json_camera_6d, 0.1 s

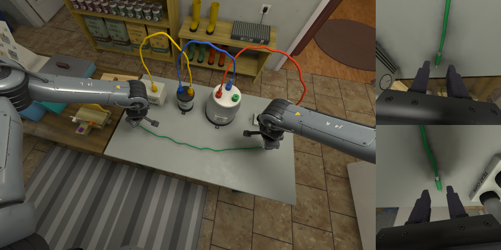R 376 87 695, 38 39 84, -1 -90 43, 34. L -256 -19 744, -31 21 93, -56 75 -35, 35. Base. Camera 735, 0 -42 -91
{"right": {"position": [0.376, 0.087, 0.695], "rotation": [-0.926, 0.170, 0.337, -0.010, -0.904, 0.427], "gripper": 0.034}, "left": {"position": [-0.256, -0.019, 0.744], "rotation": [0.771, 0.626, 0.118, -0.556, 0.752, -0.354], "gripper": 0.035}, "base": [0.000, 0.000, 0.000]}

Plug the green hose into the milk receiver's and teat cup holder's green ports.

{"right": {"position": [0.376, 0.088, 0.696], "rotation": [-0.926, 0.169, 0.336, -0.011, -0.905, 0.425], "gripper": 0.034}, "left": {"position": [-0.257, -0.019, 0.745], "rotation": [0.772, 0.624, 0.118, -0.555, 0.753, -0.354], "gripper": 0.035}, "base": [0.000, 0.000, 0.000]}
